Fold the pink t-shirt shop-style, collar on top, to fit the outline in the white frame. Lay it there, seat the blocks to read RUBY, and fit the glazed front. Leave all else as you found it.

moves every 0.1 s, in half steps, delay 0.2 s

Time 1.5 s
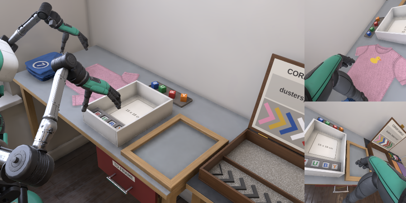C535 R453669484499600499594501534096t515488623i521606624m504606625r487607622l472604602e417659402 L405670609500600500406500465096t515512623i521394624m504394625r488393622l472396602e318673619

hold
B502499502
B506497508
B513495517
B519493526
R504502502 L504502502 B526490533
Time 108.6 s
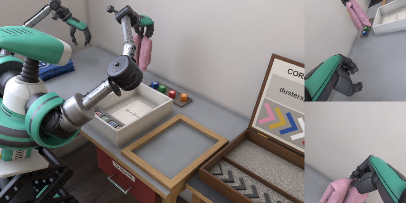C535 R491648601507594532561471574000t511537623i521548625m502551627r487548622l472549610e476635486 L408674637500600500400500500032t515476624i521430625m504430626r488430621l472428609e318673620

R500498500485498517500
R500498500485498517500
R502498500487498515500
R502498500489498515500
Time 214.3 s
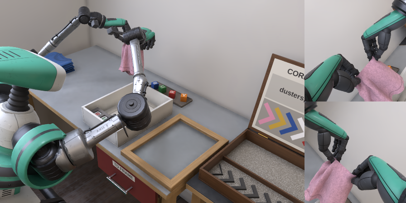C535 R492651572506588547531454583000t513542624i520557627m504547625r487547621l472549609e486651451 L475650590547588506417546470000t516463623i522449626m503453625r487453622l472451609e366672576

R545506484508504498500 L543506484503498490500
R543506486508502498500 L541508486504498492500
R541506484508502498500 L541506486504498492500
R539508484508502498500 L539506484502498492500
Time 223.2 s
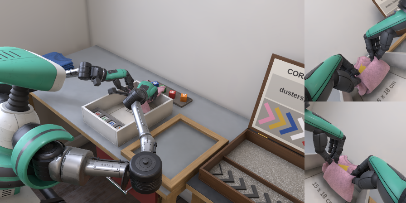C535 R492696538510586549534450580000t511543624i522554627m504549626r487547621l472549609e494676411 L475695556550586510420550466000t516463623i522449626m503453626r487453622l472451609e358696575

R479512485496500502500 L479512485
R481510485496500502500 L481510485498500504500
R481512485496500502500 L481512485498502504500
R481510485496500502500 L481510485498500504500
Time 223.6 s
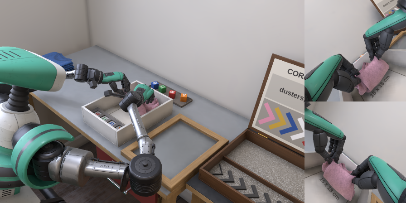C535 R488698535509588547534453581000t511543624i522554627m504549626r487547621l472549609e494676410 L471697553548587509419548466000t516463623i522449626m503453626r487453622l472451609e356697575

R479512485496500502500 L481512485498500504500
R481510485494500502500 L481512485498500506500
R483512485 L483512485
R485510487496500500500 L483510487498500504500
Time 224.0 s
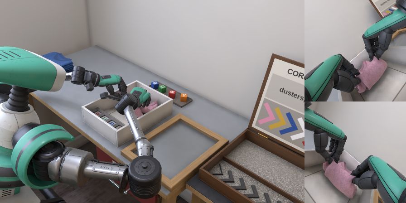C535 R484701532507589545535456582000t511543624i522554627m504549626r487547621l472549609e494676408 L467700550545589507417545466000t516463623i522449626m503453626r487453622l472451609e354698575

R485512487496500502500 L485510487498500504500
R487510489496500502500 L485508489498500504500
R489508489 L487508489498500504500
R489506491498500500500 L490506493
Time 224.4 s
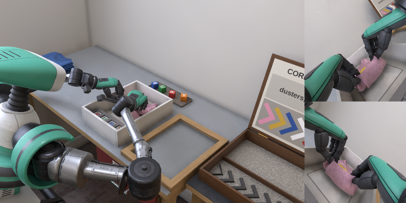C535 R482703529506590542536458584000t511543624i522554627m504549626r487547621l472549609e493677407 L464702547543590506416542465000t516463623i522449626m503453625r487453622l472451609e353698575

R494502494498500500500
R498500498 L498500498
hold
hold
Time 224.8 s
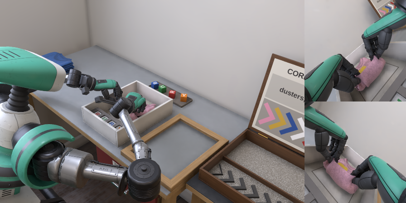C535 R480704528506591541536459584000t511543624i522554627m504549626r487547621l472549609e493677406 L463703546542591506416541465000t516463623i522449626m503453625r487453622l472451609e352699575

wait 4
R498502498 L498500498
R498506498498500500500 L498504496500502502500
R498510496496498500500 L498508496498502504500
R498510496496498500500 L498510496498502504500e500494502
R498510496496498502500 L498510496500500504500
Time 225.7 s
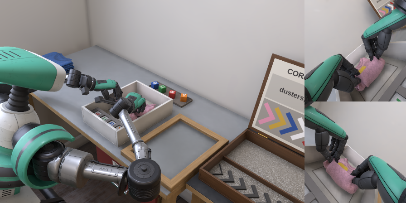C535 R480705528506591540536460584000t511543624i522554627m504549626r487547621l472549609e493677406 L463703545541591506415540465000t516463623i522449626m503453625r487453622l472451609e353699575

R496510496496498502500 L496510494500500504500
R496510494496498500500 L496508494498502504500
R496510494496498500500 L496510494498502506500
R496510494494500500500 L496508494500502506500
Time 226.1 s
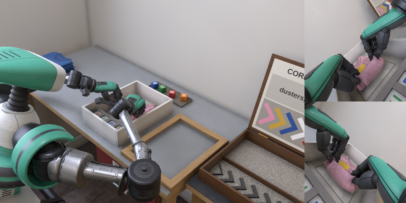C535 R479707527505592538535463586000t511543624i522554627m504549626r487547621l472549609e493677406 L462706544538592505414538465000t516463623i522449626m503453625r487453622l472451609e353698575

R496508494494500500500 L496508494500502506500
R494508494494500500500 L496508494498502504500
R494506494496498502500 L496508494498500504500
R494506492496498502500 L494506492498500506500
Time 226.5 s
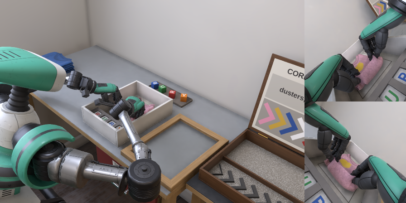C535 R479709526504594535535466587000t511543624i522554627m504549626r487547621l472549609e493677407 L461708543535594504412534467000t516463623i522449626m503453625r487453622l472451609e353698575

R494506492494500502500 L494506492498500506500
R494506492494500502500e500492502 L494506492498500506500
R494506494494500502500e500492500 L494506492498500506500
R494506492494500502500e500494500 L494504492498500504500
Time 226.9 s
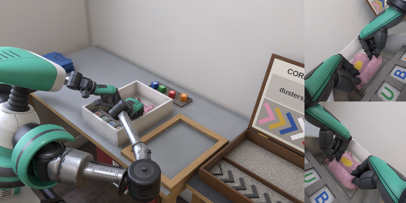C535 R477711524503595531535470589000t511543624i522554627m504549626r487547621l472549609e493677407 L460709542531595503411530466000t516463623i522449626m503453625r487453622l472451609e354698575

R492504492 L492504492498500504500
R492504492496500502500 L492506492498500504500
L496500496498500504500
R500500498498500500500
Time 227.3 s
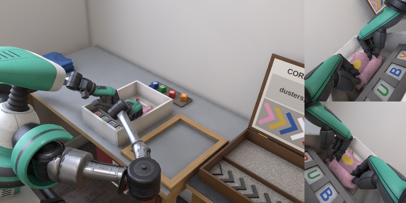C535 R476712523502596528535473590000t511543624i522554627m504549626r487547621l472549609e493676406 L458711540528596501410527466000t516463623i522449626m503453625r487453622l472451609e354698575

hold
hold
hold
L500500500
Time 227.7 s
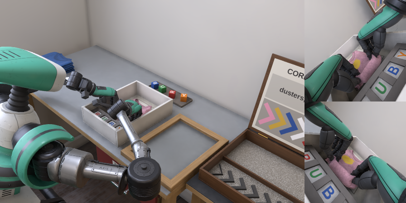C535 R476712523501596527535474590000t511543624i522554627m504549626r487547621l472549609e493676407 L458711540527596501410525466000t516463623i522449626m503453625r487453622l472451609e355698575

R500502500498500502500 L500504500500500502500
R500506500496500502500 L500506500498500504500
R500508502494500502500 L502508500498500504500
R500508502494500500500 L502508502498500504500
R500506502496500502500 L500510502498500504500
R502506500496500502500 L500508502498500504500
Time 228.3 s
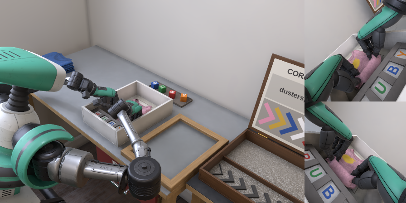C535 R476713523500597524535477591000t511543624i522554627m504549626r487547621l472549609e494676408 L459712540525597500409523465000t516463623i522450626m503453625r487453622l472451609e356698575

hold
hold
hold
Rt506521491i497482493m501493496
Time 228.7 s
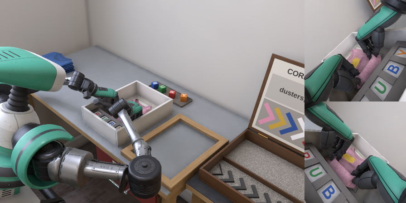C535 R476714523499597522536479591000t511543624i522554627m504549626r487547621l472549609e494676409 L458713540523597499409521465000t516463623i522450626m504453625r487453622l472451609e356698574

Rt507524489i497480492m501492496
R502500502t507523490i499480492 L502502502
R504500504t507521491i500481493m501493496 L504502504
R504500506t505519493i497484494m501494497 L506502506
R506500508t504520492 L506502506
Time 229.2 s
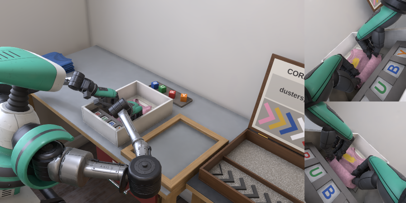C535 R476714523499597522536480591000t512542624i524553626m504548626r487547621l472549609e494676409 L459713540523597499409521465000t516463623i522450626m504453625r487453622l472451609e356698574

R506500508 L506502508
R506500508 L506502508
R506500506 L508502508
R506500506 L506502506502500502500
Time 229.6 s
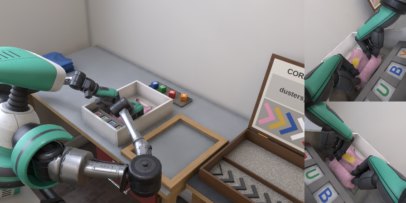C535 R477714524499598522536480591000t512542625i524553626m504548626r487547621l472549609e494676410 L460713541523597499409521465000t516463623i522450626m504453625r487453622l472451609e356698574

R506500506 L506502504
R504500504500500498500 L504502504500500500500
hold
hold
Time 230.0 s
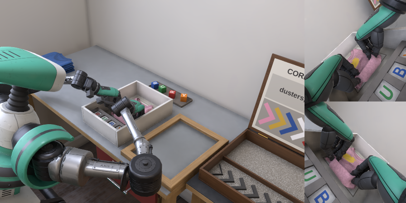C535 R478714525499597522536480591000t512542625i524553626m504548626r487547621l472549609e494676411 L461713542522598500408520466000t516463623i522450626m504453625r487453622l472451609e357698574

hold
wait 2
R502502502
hold
hold
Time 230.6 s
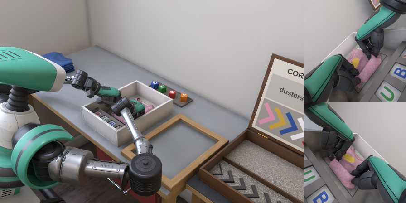C535 R478714525500598522535479591000t512542625i524553626m504548626r487547621l472549609e494676411 L461713543522597499408521466000t516463623i522450626m504453625r487453622l472451609e357698574

hold
R500500500t504517494i496487495m500497498r500502500l500502500 Lt504468485i497521490m501508495r500498500l500498500
R500498500t503504497i497497498m499505499r500508501l499507501 Lt502484493i499504498m501497498r500492500l499493500
R500496500t503490499i499510500m500515499r499515501l499517501 L500500502t500503500i499490500m501485500r500484500l499483501
R500496500502500500500t504485500i499514500m500514500r500516500l500518500 L500498502t500511501i500487500m501483500r500484500l500483500
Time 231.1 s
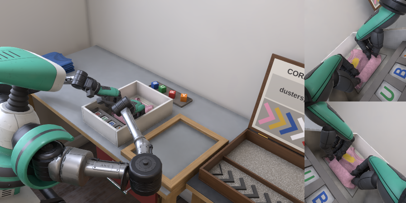C535 R478714526500598522535479591000t512542624i523553626m504549626r487548621l472550609e494676411 L461713543522597499408521466000t515463623i521449626m502453625r487452622l472450609e357698574

R500496500t504485501i499513499m500512501l501511499 L500496500t499514502i499483500m501484501
R500496500t501491500i499508498r501506500l501505499 L500496498t499512501i500491499m501492500r500494500l501495499
R500494500t500497500i499502499m500503500 L500494498t500503500i500498499m500498500
Rt500501500 Lt500499500
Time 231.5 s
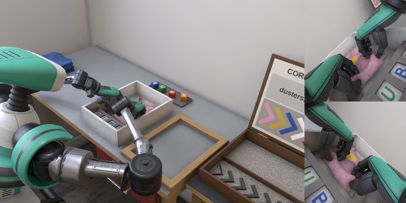C535 R479714526500597523535479591023t515527624i521566626m504565625r487565622l472568609e494676411 L461713543522598499408521465025t515473624i521432626m504434625r487435622l472432609e357698574

R498496498500500502500 L500496500t500497500i500499500m500499500r500501500l500502500
Rt500501500 Lt500493499i500502500m501500500r500504500l500504500
R500496500 Lt501489498i500504499m500501500
R500498500 L500498500t501489497i500505498m500502499
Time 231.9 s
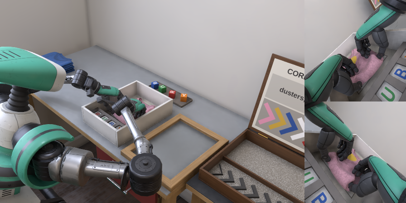C535 R478713526499597523536479591025t515527624i521567625m504566625r488566622l472569609e494676410 L461712543522597499408521465026t515473624i521432625m504433625r487434622l472432609e358698574

Lt501493498i500503499m500502499r500502500l500502500
Lt500500501m500501500
Lt499504502i500499501
Lt499504501i500498501
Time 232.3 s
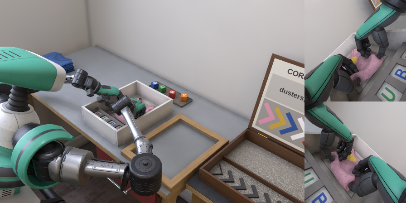C535 R478713526499597523536479591025t515527624i520567625m504566625r488566622l472569609e494676411 L461712543522597499408521465014t516464623i521437624m504435624r487438622l472436609e358698574

Li500499501r500502500l500502500
R500496500 L498496500t500502500
R500488498498500500500 L498488498t500502501
R498476498 L498478498500500502500
R498470496498500500500 L498470496i500499500
R498466496496500500500 L498466498498500502500t500504500r500495500l500495500
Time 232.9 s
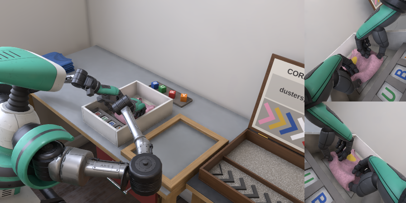C535 R478711525499597522536480591025t515527624i520567625m504566625r488566622l472569609e494675411 L461710543522597499408521465018t515468624i521436625m504435625r487440622l472438609e358697575

R500466498 L498464498498500504500t500505500i500498500m500499500r500493500l500493500
R500464500496500500500 L500462500m500499501e514476503
R500462500496500500500 L500462500500500504500
R502460504494502500500 L502462504500500504500
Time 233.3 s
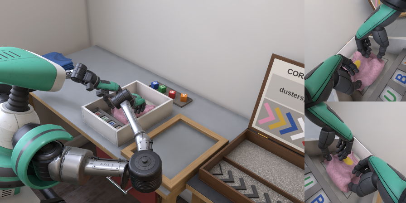C535 R478705525499598520536481592025t515527624i520567625m504566625r488566622l472570609e494672412 L461703542520598498408518465023t515472624i521434625m504434625r487434622l472433609e361694575

R510458507494502500500 L507460510500500506500
R517458511494502500500 L511458517500498506500
R525458515494502500500 L515456525500498506500
R527462519494504498500 L518460529500500506500
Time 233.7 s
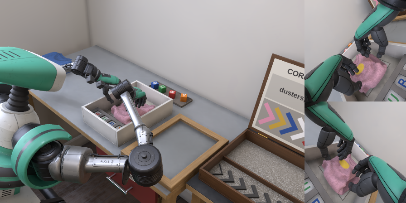C535 R480697526499599517537485592025t515527624i520567625m504566625r488566622l472570609e495669416 L461696544517599498408515465025t515473624i521434625m504434626r487433622l472431609e365689575

R531464520494504498500e499476526 L520466531500500506500
R531470520494504498500 L520470533502500506500
R533476518496504498500 L520476531502498504500
R531484516496504498500 L520482531502498504500
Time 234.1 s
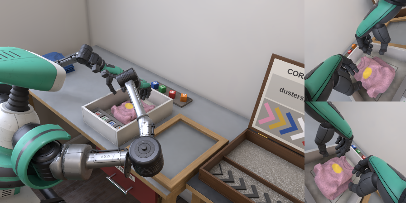C535 R486689529499599512539489592025t515527624i520567625m504566625r488566622l472570609e495665421 L465688549512599498407511465025t515473624i521434625m504434626r487433622l472431609e370684574

R533486518496506498500 L522486531502496504500
R533488518496506498500 L522486533502496504500
R531490518496504498500 L522490531502498504500
R531490516496504498500 L520490531502498504500
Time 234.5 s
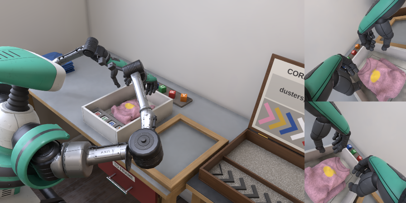C535 R492686533501600509542492590025t515527624i520567625m504566625r488566622l472570609e494663426 L469685556509600500407508463025t515473624i521434625m504434626r487433622l472431609e373681573

R531492516496504498500 L518494529502498504500
R529496517496504498500 L518494529502498504500
R525498515498504498500 L515498525504498502500
R519498511498504498500 L513498519502498502500
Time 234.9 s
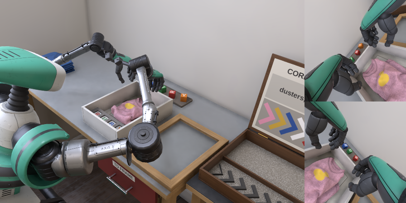C535 R499684536502600506544494590025t515527624i520567625m504566625r488566622l472570609e494662431 L473683562506600501408506462025t515473624i521434625m504434626r487433622l472431609e377679572

hold
R504498502
hold
hold
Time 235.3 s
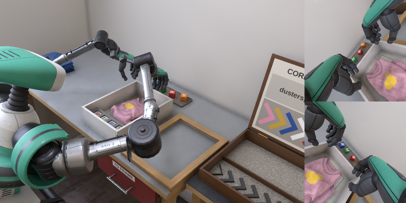C535 R502684538502600504546495589025t515527624i520567625m504566625r488566622l472570609e494661433 L475683566504600502408505461025t515473624i521434625m504434626r487433622l472431609e378678571

hold
hold
R498498498
hold
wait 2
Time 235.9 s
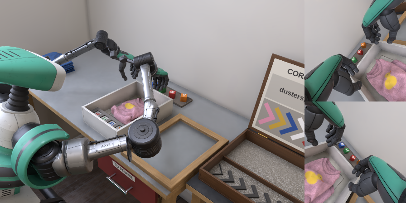C535 R502684538503600504546495589025t515527624i520567625m504566625r488566622l472570609e494661433 L475683566505600502408505461025t515473624i521434625m504434626r487433622l472431609e378678571

R492498496t500504500i501496500m500495500r500495500l500495500 L504500500502506500500t500499500m500501500r500501500l501501500
R484500493r500494500 L508500498504512500500t500494499i500502499m500502499
R478500491502498498500t500504500i500495500m500495500r500494499l500495500 L510500495504518502500t500498500i500501500m500501500
R478502491t500504500i500496500m500495500r500494499l500495500 L510500495504520502500t500495499i500502500m500501499
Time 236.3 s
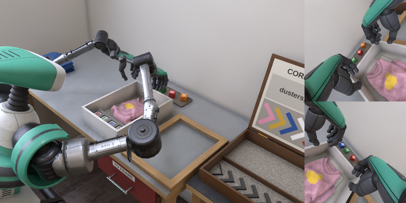C535 R501684537503600504546495589019t515530624i521564625m504563625r488562622l472566609e494661433 L475683566505600503407505465022t515471624i521434625m504435625r487434622l473432609e378678571

R475504489i500495500m500495500r500495500l500495500 L512500495504522502500t500502501i500500501m500499500
R471506489502500500500t499504500i500495500m500495500l500495500 L514502495504522502500
R469506488t499504500i500495500 L514504493506524504500t500503501e508494496
R469506488502498500500t500504500 L514506493506526504500e508494496
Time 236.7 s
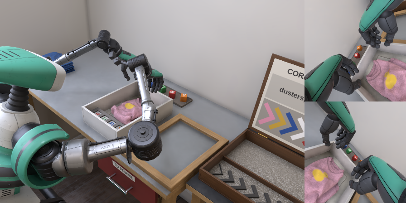C535 R496685536504600506545493589009t515534624i521558625m504557626r488556622l472560609e494662430 L478683565504600505402505479021t515471624i521435626m504435625r487434622l473432609e380678570

R467508488t500503499i500498499m500499499 L514506491506528504500
R467510488502498500500t501508497i499495498m500498498 L514506493506530502500
R467512488t500501500i500501500m500501500 L514508493506530502500
R467512488i500502501m500501501 L516510493506530504500
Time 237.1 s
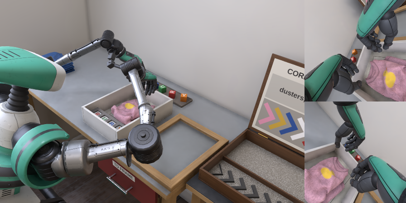C535 R489687533504600507544492589000t515540623i521554624m504554624r488556622l472558609e494663428 L481685564502600509400502499022t515471625i521435626m504434625r487434622l473432609e382677569

R467514490500500500500 L516510491506530502500
R467514490502502500500t500499501 L514510491506532500500
R467516490 L514516493506532498500
R468518492500504500500e500494496 L514520493508530498500
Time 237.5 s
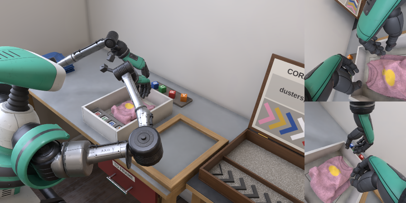C535 R483690531504600508544491589002t515539624i521556625m504555625r488556622l472558609e494663426 L484687562503599513402501520022t515471625i521435626m504434625r487434622l473432609e385677567

R470520494e498494504 L512524493508530498500
R470520496500504500500 L512526491506530496500
R470518498 L512526491506528496500
R472522497500502500500 L512530491506526496500
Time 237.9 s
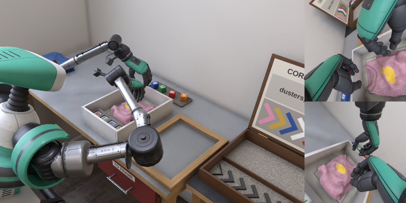C535 R477694530504600508547491588002t515538625i521556625m504555625r488556622l472558609e494663426 L487691561508598516409501541022t515471625i521435626m504434625r487434622l473432609e387680566

R474522499498502500500 L510530493506526498500
R476522499498504500500 L510530495506524498500
R478520499 L508526496506522498500
R480518499502502500500 L508526494504520498500
